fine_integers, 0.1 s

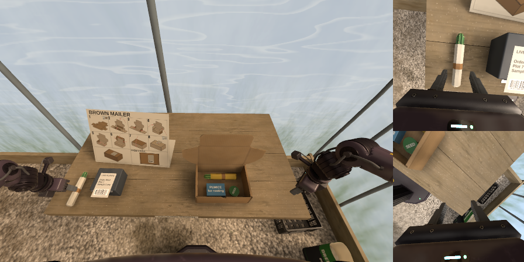R 388 -412 975, 9 0 -100, 70 -71 6, 60. L 406 586 894, 21 0 -98, 0 -100 0, 54. Base. Head 0 49. Camera 132 1 1618, 65 0 -76, 0 -100 0
38798,-41194,97540,28683,11881,1271,5992,40555,58596,89449,31241,-76,3297,5384,0,0,0,4,8609

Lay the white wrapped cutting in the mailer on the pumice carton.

38806,-41192,97538,28694,11879,1277,5992,40859,58643,88163,31238,-77,3282,5084,-2,21,0,2,8609
